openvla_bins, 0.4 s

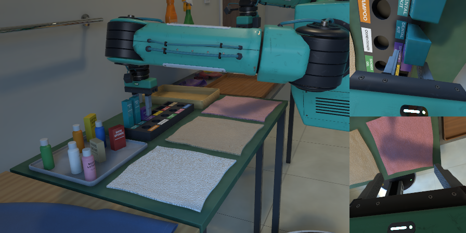R 279 -262 1254, 6 94 33, 57 -30 77, 110. L -114 -19 1177, 6 94 33, -88 -11 47, 37. Base. Camera 1173, -6 -94 -33

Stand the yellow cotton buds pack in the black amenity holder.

128 128 128 128 128 128 255 126 86 113 128 128 128 86 128 128 128
